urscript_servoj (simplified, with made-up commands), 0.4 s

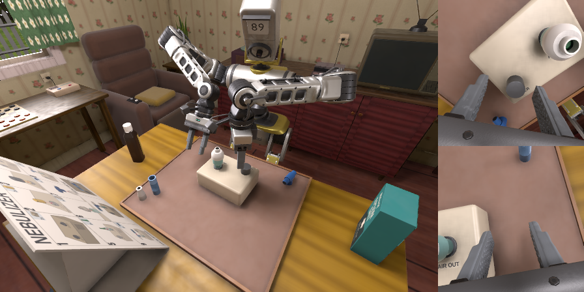R joints 134 18 -128 109 -88 57 -91, 490 -74 118, 51 -3 -86, -7 -100 0, 47. L joints 116 22 -105 74 115 -93 -9, 509 110 164, 0 -1 -100, -85 -53 0, 59. Torso joints 341. Base. Camera 951 299 584, -68 -40 -62, -49 87 -3
right: servoj([2.3369, 0.3187, -2.2272, 1.9000, -1.5394, 0.9872, -1.5829])
right: rq_move(146)
left: servoj([2.0257, 0.3854, -1.8251, 1.2843, 1.9985, -1.6165, -0.1611])
left: rq_move(119)
set_torso([0.341])
set_base([0.000, 0.000, 0.0000])

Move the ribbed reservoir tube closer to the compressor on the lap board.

right: servoj([2.1640, 0.3805, -2.1893, 1.4818, -1.3128, 1.0847, -2.1004])
left: servoj([2.0157, 0.4144, -1.8315, 1.3069, 1.9844, -1.6072, -0.1699])
set_base([0.000, 0.000, -0.0004])
